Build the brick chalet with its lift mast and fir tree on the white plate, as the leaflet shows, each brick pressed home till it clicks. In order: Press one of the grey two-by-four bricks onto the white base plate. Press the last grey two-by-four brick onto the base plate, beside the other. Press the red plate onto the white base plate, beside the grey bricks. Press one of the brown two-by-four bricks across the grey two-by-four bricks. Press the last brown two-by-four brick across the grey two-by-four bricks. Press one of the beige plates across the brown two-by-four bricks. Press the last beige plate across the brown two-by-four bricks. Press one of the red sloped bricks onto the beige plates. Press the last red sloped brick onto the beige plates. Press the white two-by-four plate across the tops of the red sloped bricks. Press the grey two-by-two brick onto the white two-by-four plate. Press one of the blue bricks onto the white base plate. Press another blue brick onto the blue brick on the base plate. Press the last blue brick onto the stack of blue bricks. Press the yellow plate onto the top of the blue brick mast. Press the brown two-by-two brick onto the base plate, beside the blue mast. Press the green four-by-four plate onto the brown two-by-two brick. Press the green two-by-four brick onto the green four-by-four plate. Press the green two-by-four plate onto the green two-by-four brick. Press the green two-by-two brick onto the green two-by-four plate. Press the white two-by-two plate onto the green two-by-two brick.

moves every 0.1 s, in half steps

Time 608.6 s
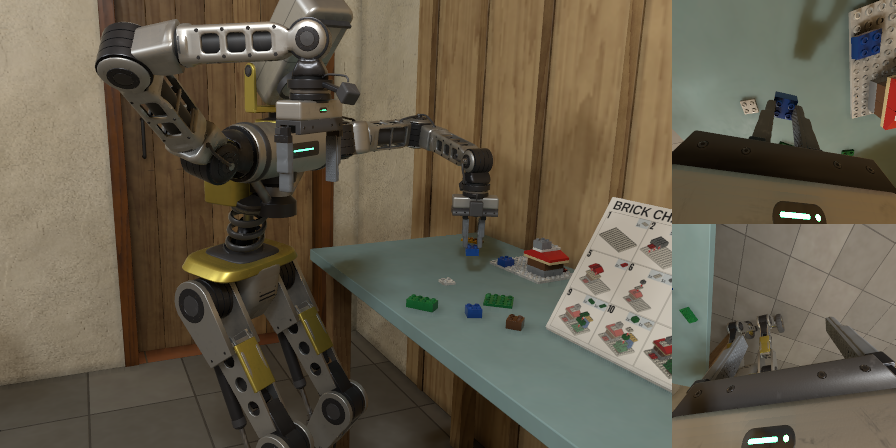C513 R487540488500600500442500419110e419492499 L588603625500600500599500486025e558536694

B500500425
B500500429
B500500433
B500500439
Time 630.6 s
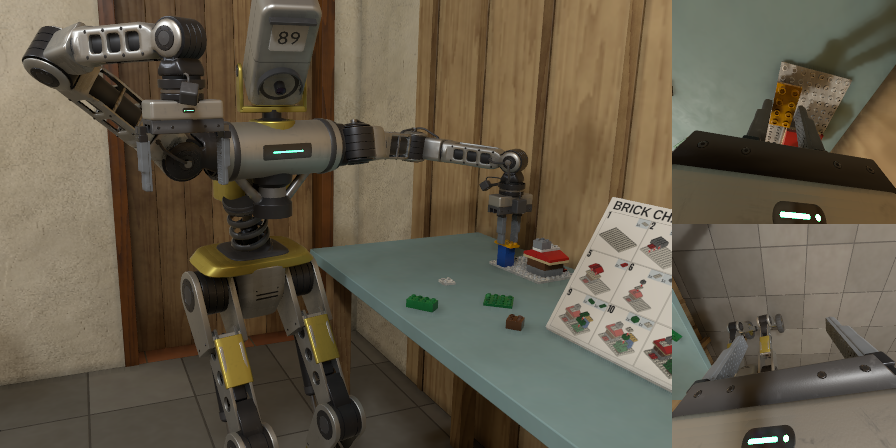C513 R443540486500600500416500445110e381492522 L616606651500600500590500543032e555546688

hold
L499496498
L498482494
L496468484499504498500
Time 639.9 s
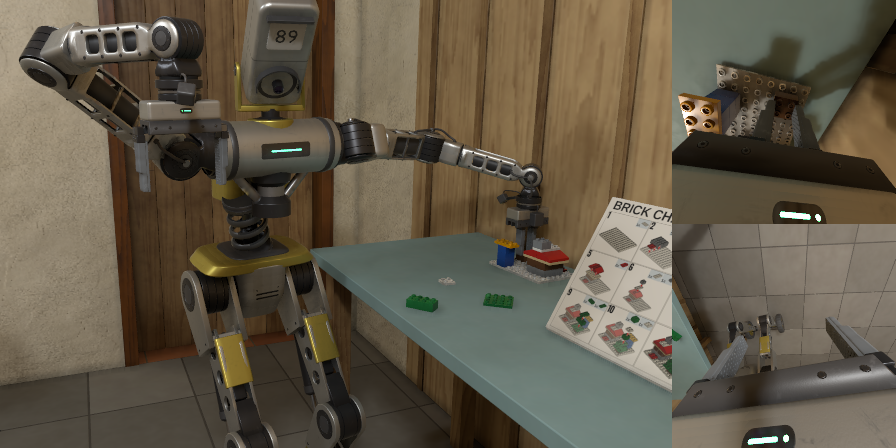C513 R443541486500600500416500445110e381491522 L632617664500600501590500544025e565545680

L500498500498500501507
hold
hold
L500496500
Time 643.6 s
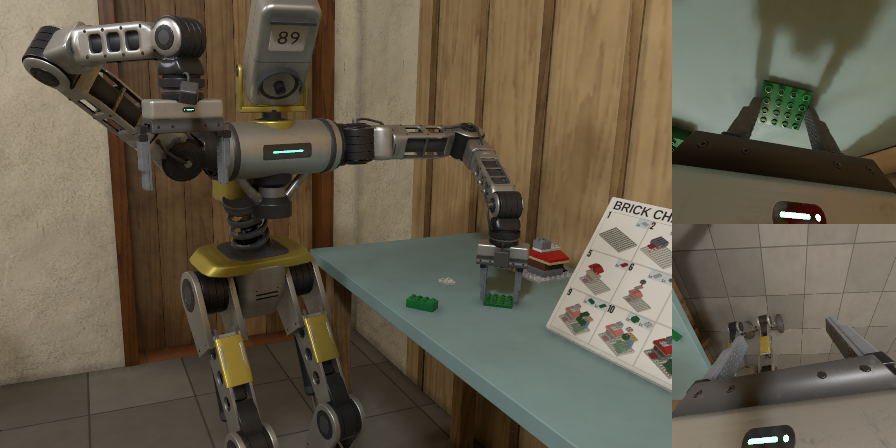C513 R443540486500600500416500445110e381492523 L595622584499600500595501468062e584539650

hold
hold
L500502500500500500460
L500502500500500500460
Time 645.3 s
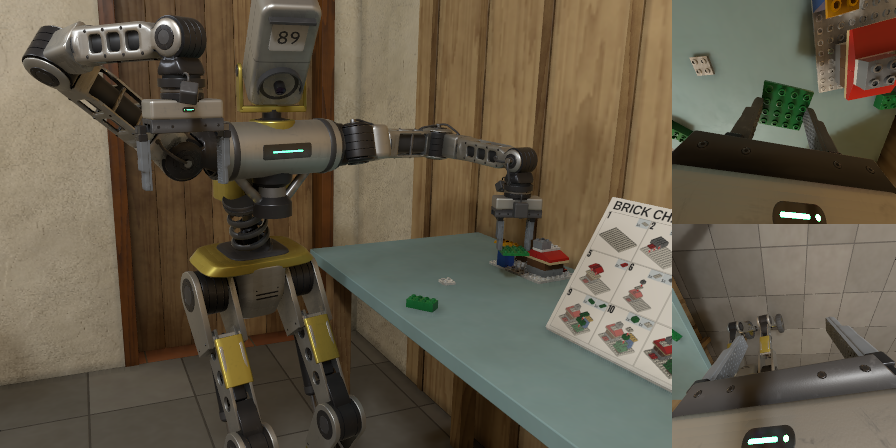C513 R443540486500600500416500445110e381492523 L611600618499600499600501501057e570542675

L542460585502476499500
L543462587502476499500
L543476588502476499500
L542492591502476499500e484508514
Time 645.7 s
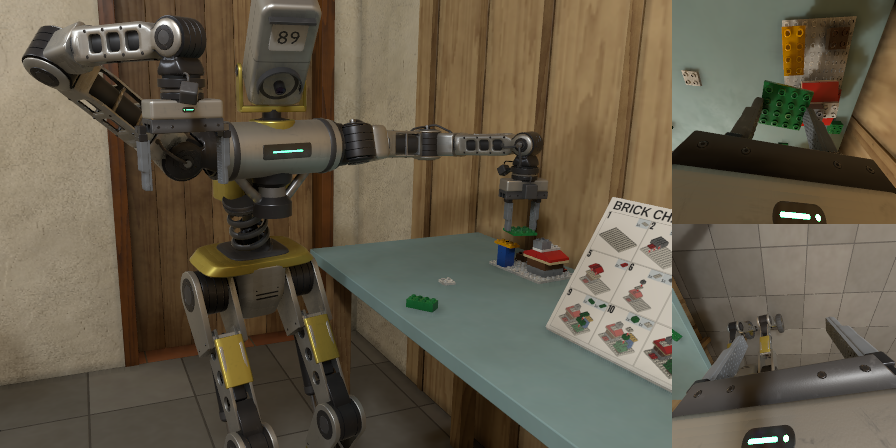C513 R443540486500600500416500445110e381492523 L620593638499600500598501519057e564544681

L544508590502474499500e485508512
L543522588500474500500e490504508
L540534585500476500500e495502504
L537544578502480499500e501504497
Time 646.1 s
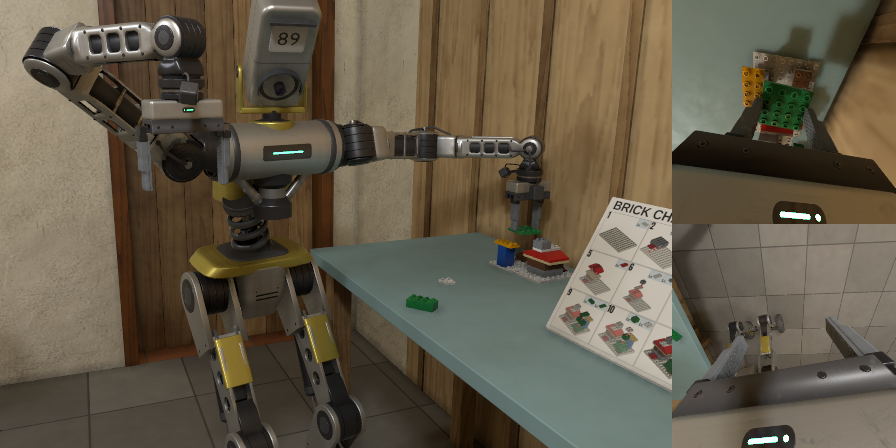C513 R443540486500600500416500445110e381492523 L629599657499600500593501537057e562545683

L529552555501486497500
L518554532501490497500
L507542514
L501526504
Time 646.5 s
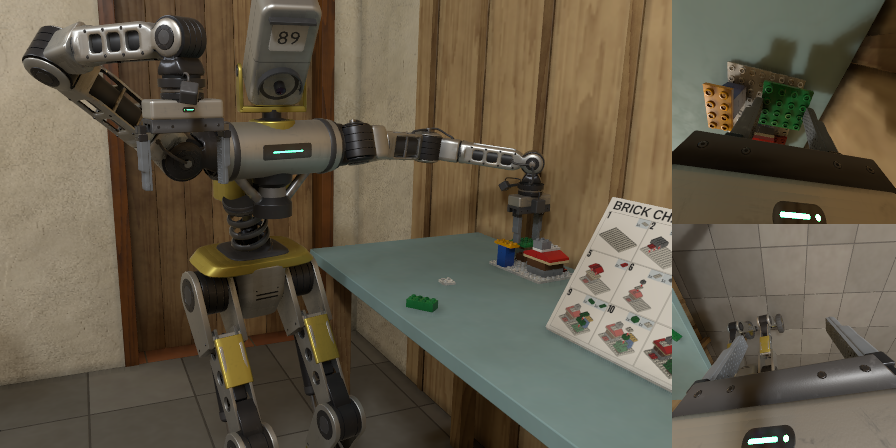C513 R443540486500600500416500445110e381492523 L633609664500600500590500543057e563545681

L499516498
L499510498
L500506500
hold
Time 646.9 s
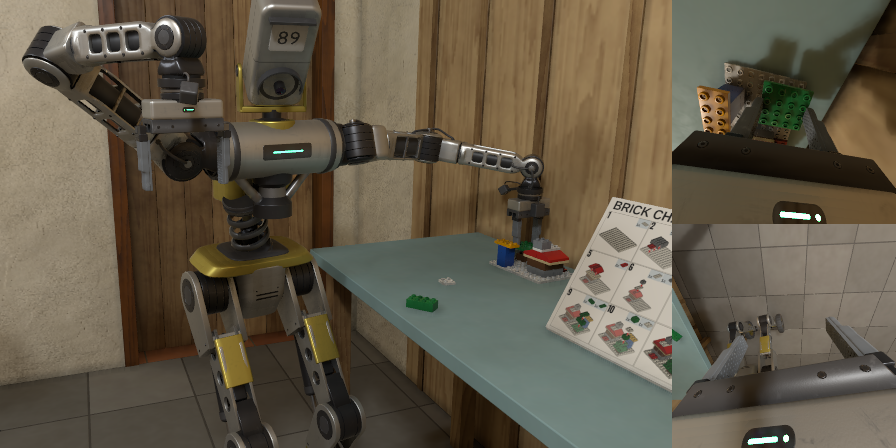C513 R443540486500600500416500445110e381492523 L633611664500600500590500543057e564545681

hold
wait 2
L499508498
L497516499
L498514501498500501500
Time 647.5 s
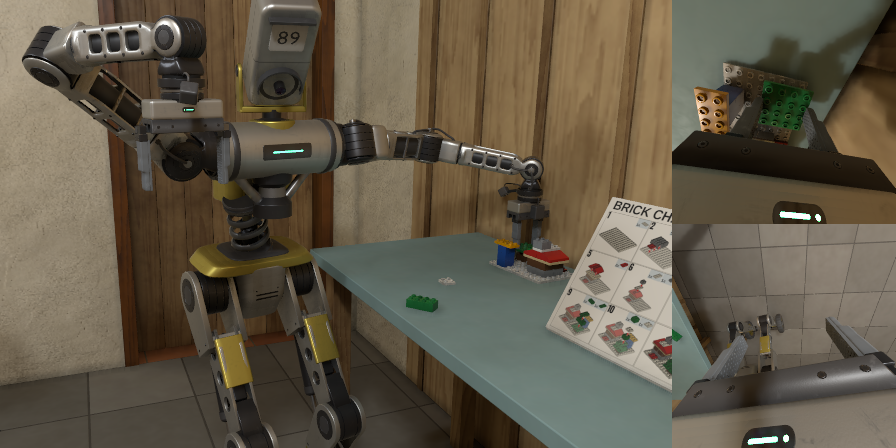C513 R443540486500600500416500445110e381492523 L632613664500600501590500543057e564545681

L500508500
L502506499
L500508500
L500518500
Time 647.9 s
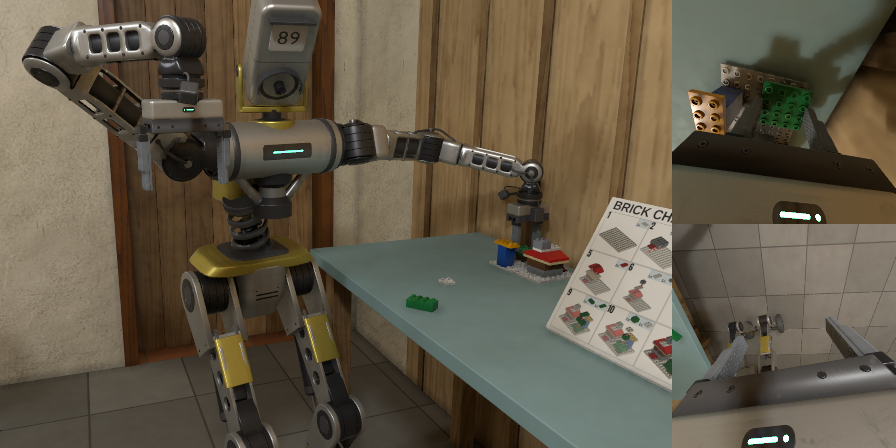C513 R443540486500600500416500445110e381492523 L633614664500600500590501543057e564545681

L500526500
L500526500e501508497
L499528503
L499528503
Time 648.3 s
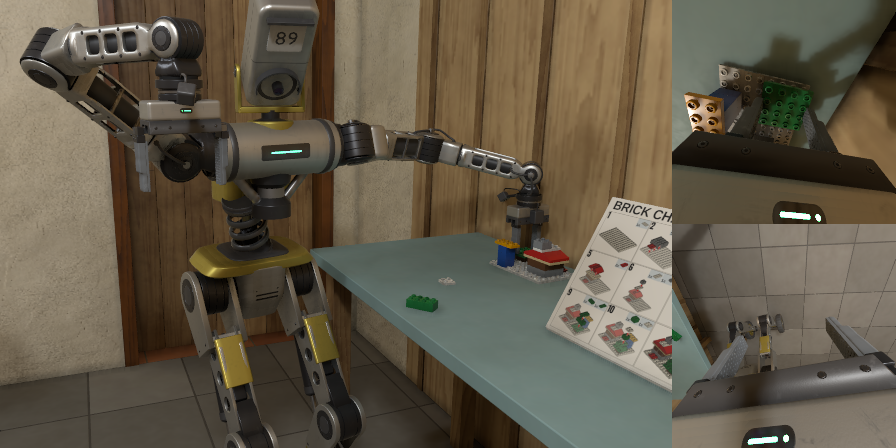C513 R442541486501600500416500445110e381492523 L633616663500600500590500543057e565546680

hold
hold
hold
L499514503
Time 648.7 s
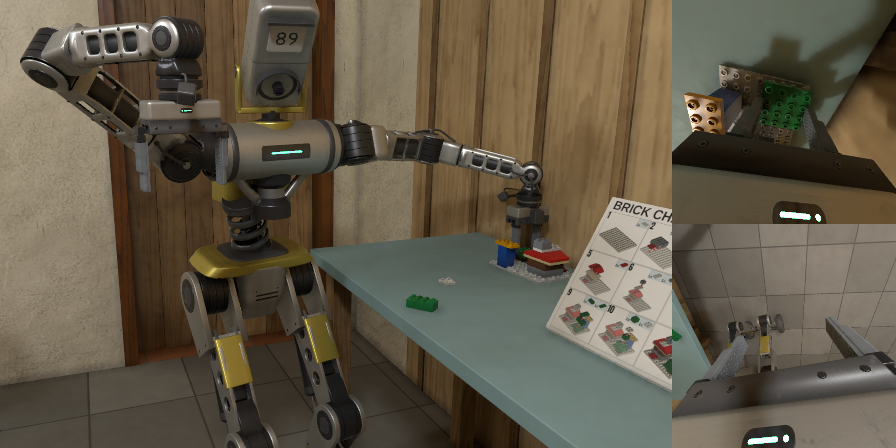C513 R442541486500600500416500445110e381492523 L632616663500600500590500543057e564546680

L504506500
hold
hold
R500500500
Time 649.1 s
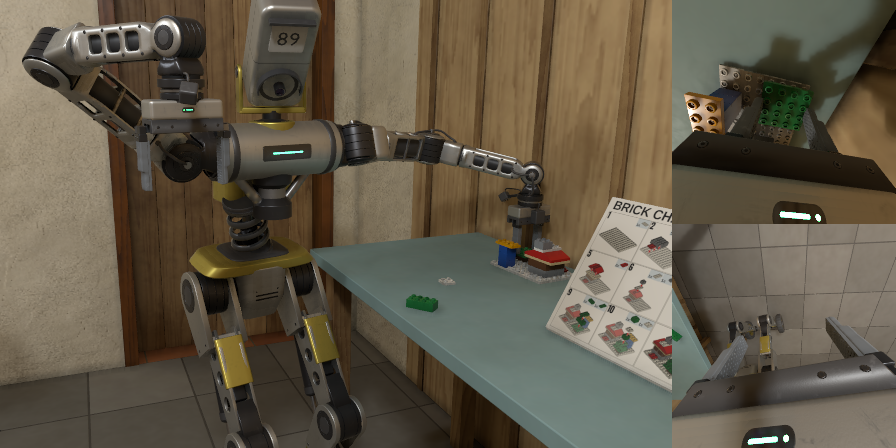C513 R443540486500600500416500445110e381492523 L633616663500600500590500543057e565546680

hold
hold
hold
hold
L500504500500500500510
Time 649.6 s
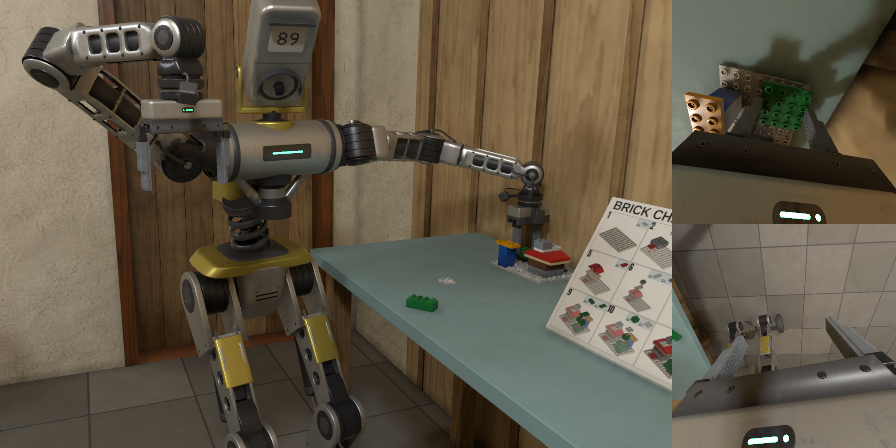C513 R443540486500600500416500445110e381492523 L633616663500600500590500543057e565546680

L500504500500500500507
hold
hold
L500496500
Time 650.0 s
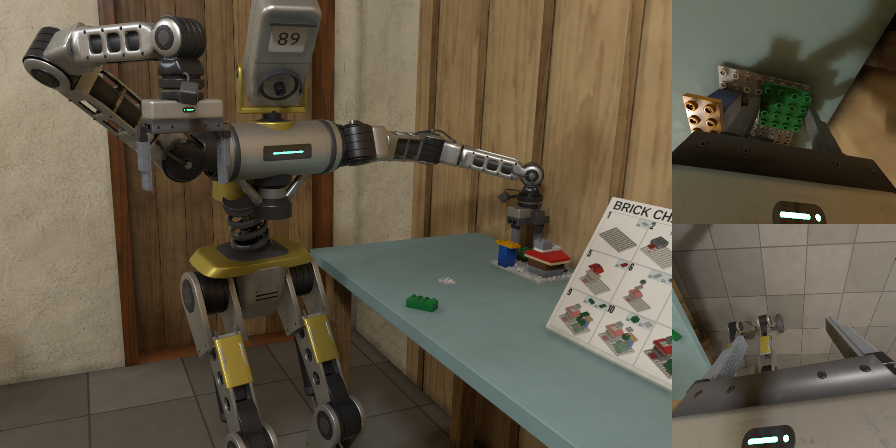C513 R443540486500600500416500445110e381492523 L633616663500600500590500543064e565546680

L499482498
L496462495
L480440480500496500500
L463430463500492500466
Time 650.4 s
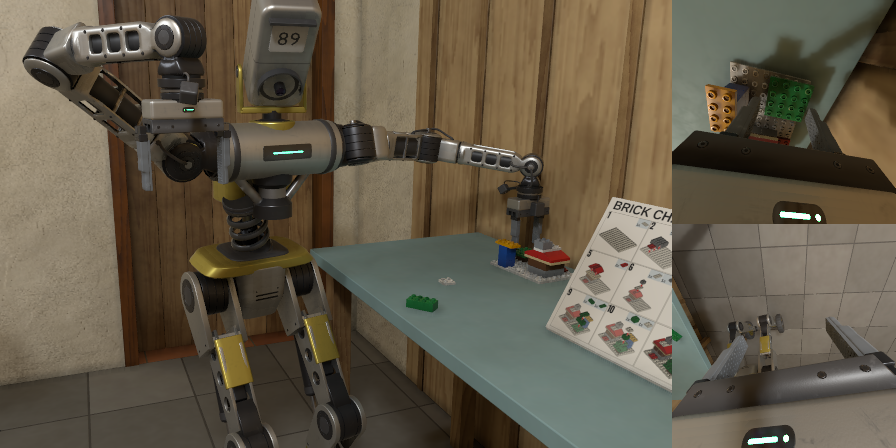C513 R443540486500600500416500445110e381492523 L631608661500600499590500544064e562545682

L448450445500490500500e475510520
L434480431501486502500
L429496424501484502500
L427500423500486500500e486506509
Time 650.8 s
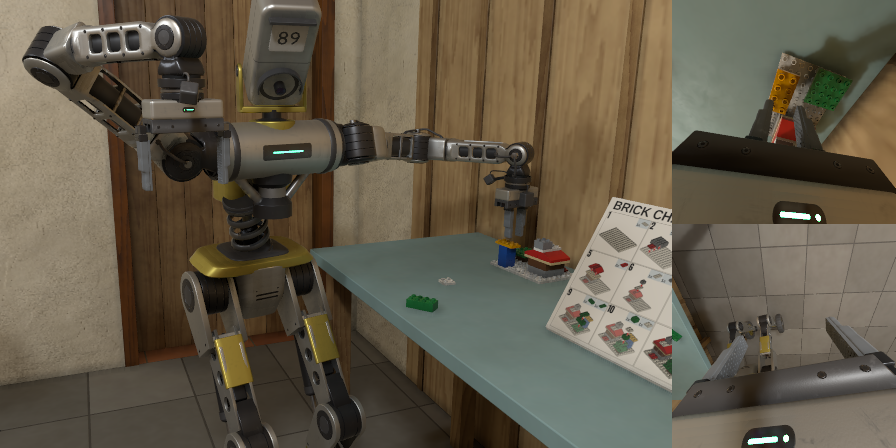C513 R443540486500600500416500445110e381492523 L618601647500600500585500553030e557546687

L427504423498486501500e491508505
L427508423499484503500e500502500
L425510423499484503500e507498495
L427512423498486501500e515498488
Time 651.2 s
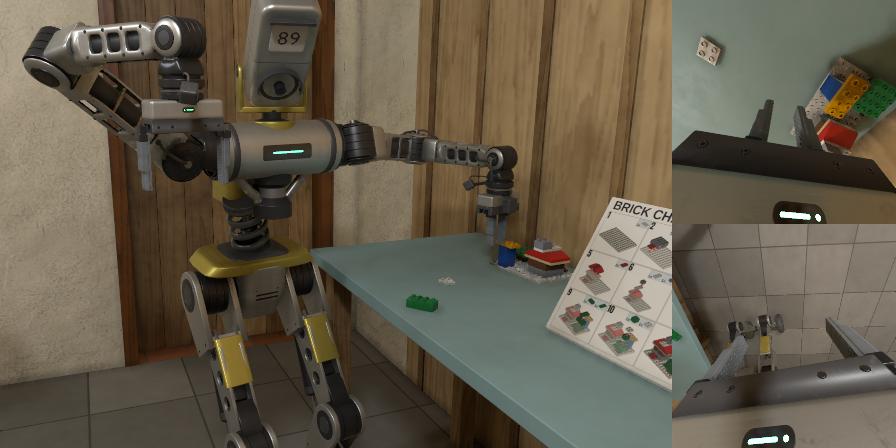C513 R443540486500600500416500445110e381492523 L601602630500600500578500562030e557547687

L427516423498486501500e522496483
L427516423499486503500e531490476
L427516425501484502500e541486466
L429516424500484500500e546488457
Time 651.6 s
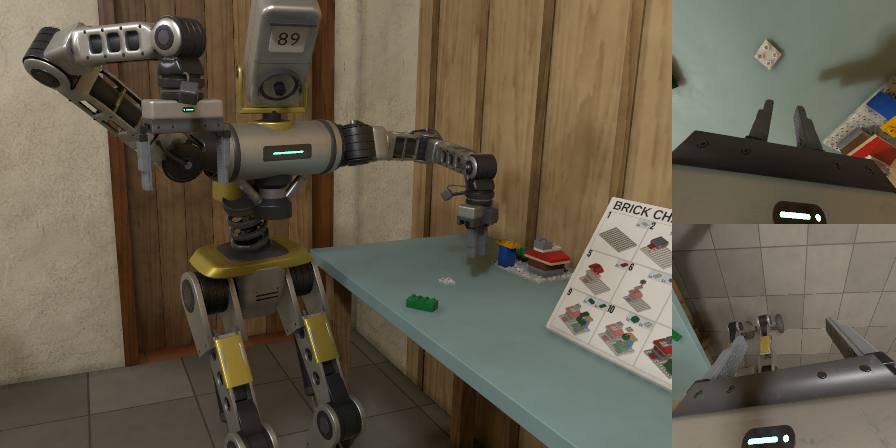C513 R443540486500600500416500445110e381492523 L585605613500600500571500570030e563545682

L429516424498486501500
L427514425498486501500
L427514425500484500500
L428516426501484502500
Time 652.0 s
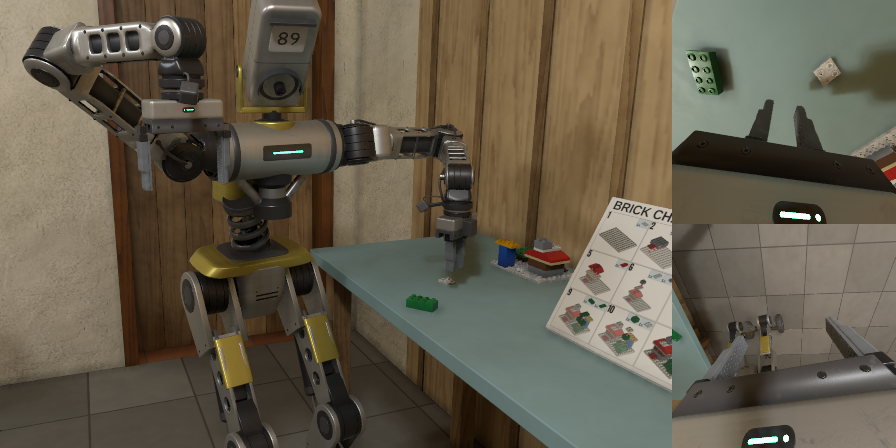C513 R443540486500600500416500445110e381492523 L569609596501600500563499578030e576540667

L430516426499484503500
L432514427498484501500
L440512435498488501500e530482391
L449510449498490501500
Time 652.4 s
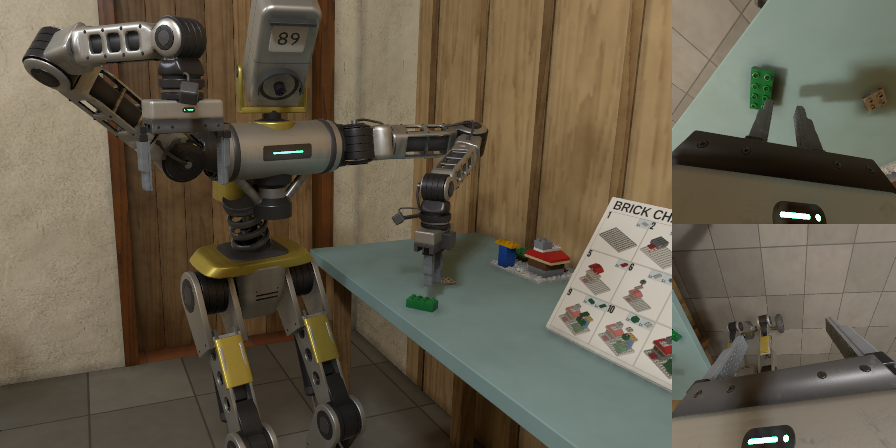C513 R443540486500600500416500445110e381492523 L554612581500600500555500584030e586536642

L466506466500492500500
L482502479
L492502490
L497500497498498501500
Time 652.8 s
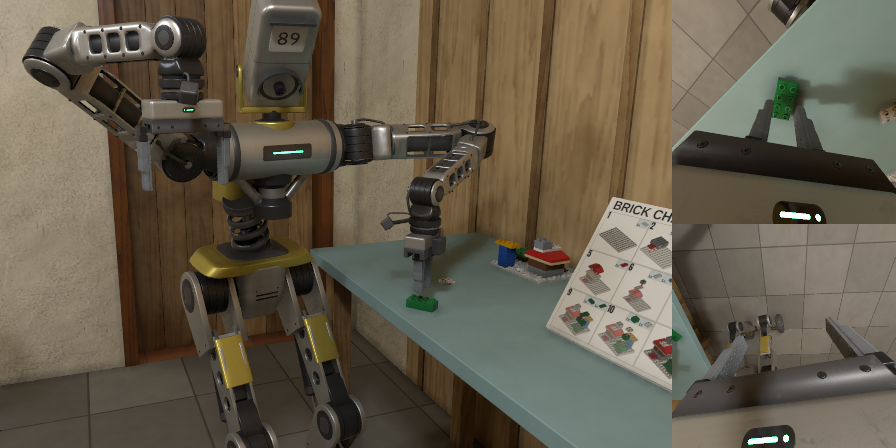C513 R443540486500600500416500445110e381492523 L549613575500600500552500586030e587535632

L500500500
L500500500500500500500
hold
hold
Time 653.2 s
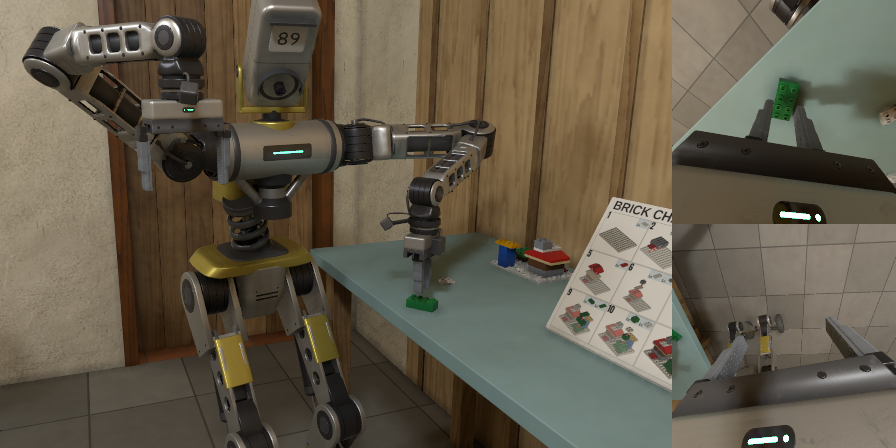C513 R443540486500600500416500445110e381492523 L549613575500600500551500586030e587535632

L503508501
L504518500500502500500
L503524501
L500524500
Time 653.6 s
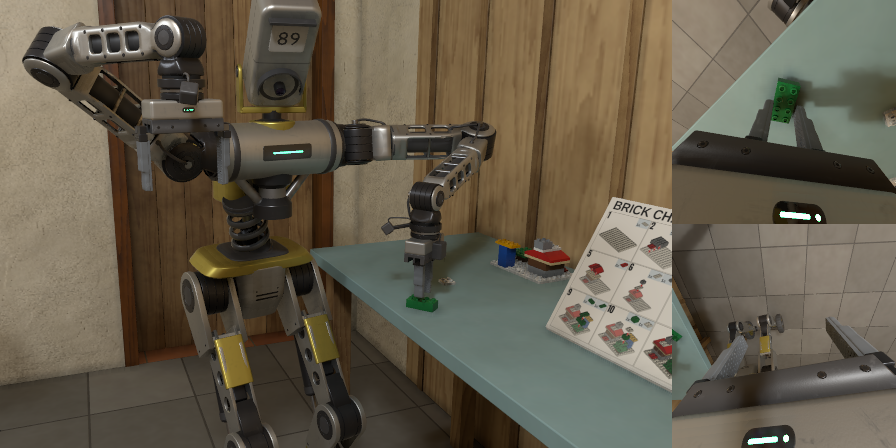C513 R443540486500600500416500445110e381492523 L549616575500600500552500586030e587537632

L502518499
L502510499
L500504500
L500502500500500500470
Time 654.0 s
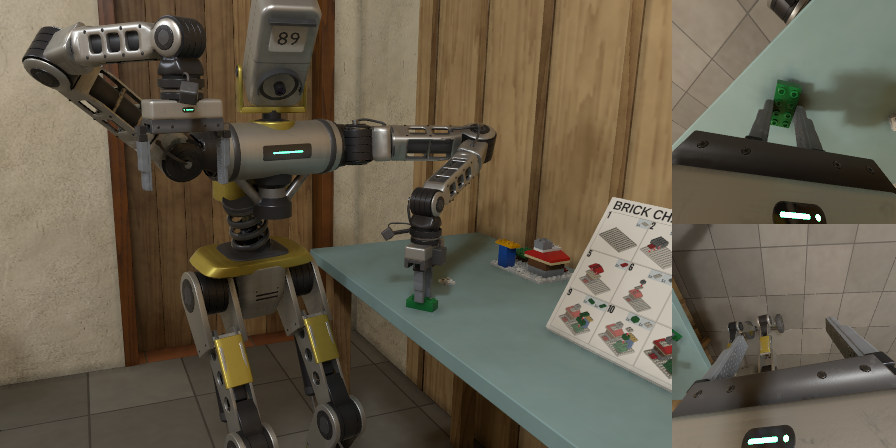C513 R443540486500600500416500445110e381492523 L550619575500600500552500586030e587538631

hold
hold
hold
L500500500
L501486502500502500500
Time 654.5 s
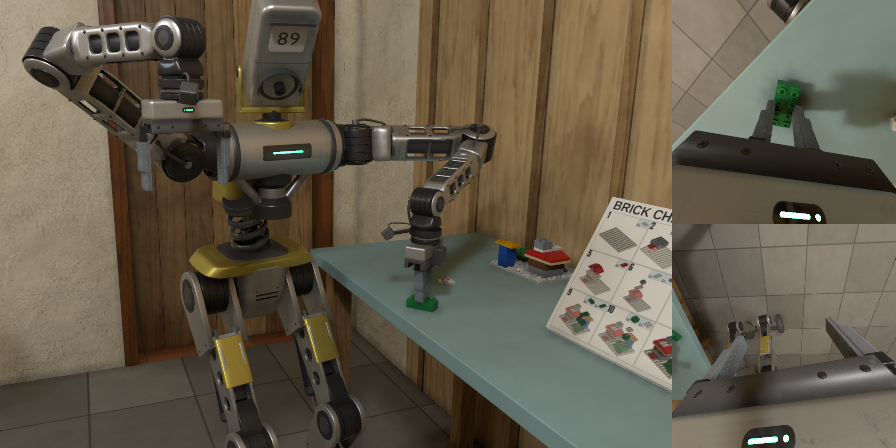C513 R443540486500600500416500445110e381492523 L550619575500600500552500586025e587538631

L508468510
L534464534500506500500
L559472561500512500500
L568476573500514500500
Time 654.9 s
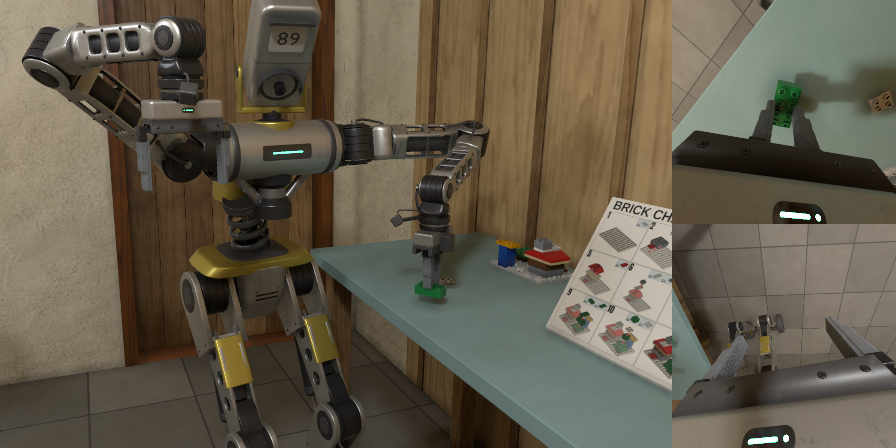C513 R443540486500600500416500445110e381492523 L557612583500600499556501583025e585537646

L570478574502514499500
L570480574502514499500
L571480576502514499500
L573478575502514499500e440530580
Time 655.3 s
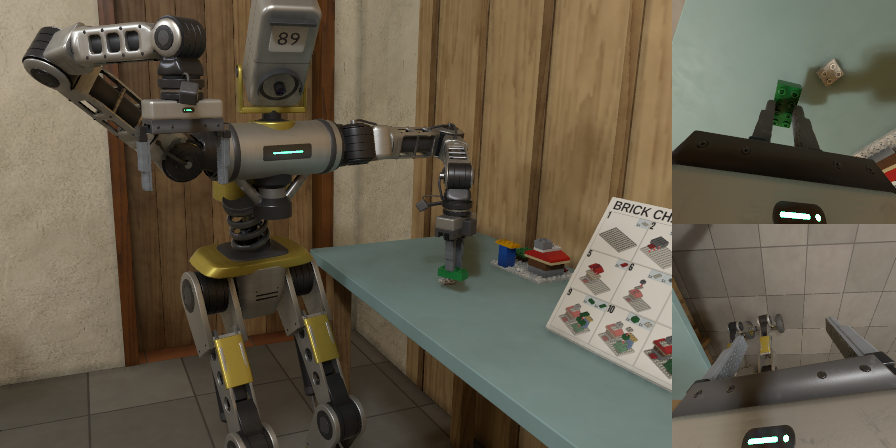C513 R443540486500600500416500445110e381492523 L572607599500600500564500576025e573541671

L572478574500516500500
L570480574500516500500
L571480576502514499500
L570480574501514497500e462514531
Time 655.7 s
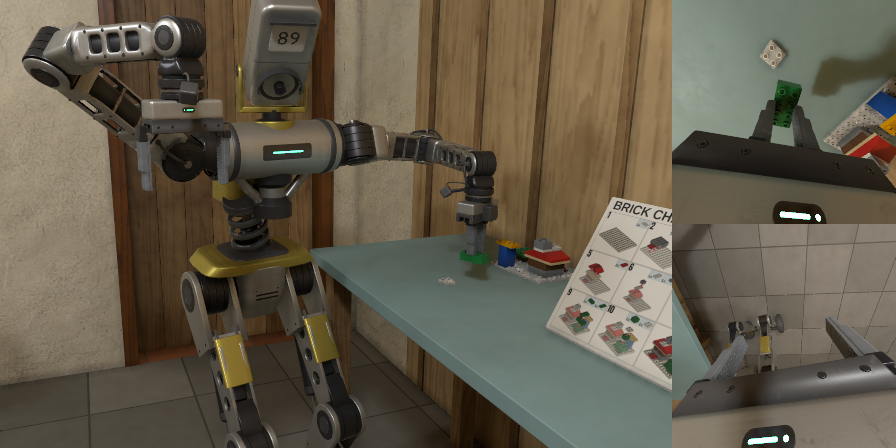C513 R443540486500600500416500445110e381492523 L588602616499600500572501569025e561546683

L572480574501516497500e472514521
L572480574502516499500e481508513
L570480574500514500500e488500509
L572482574500514500500e495500504
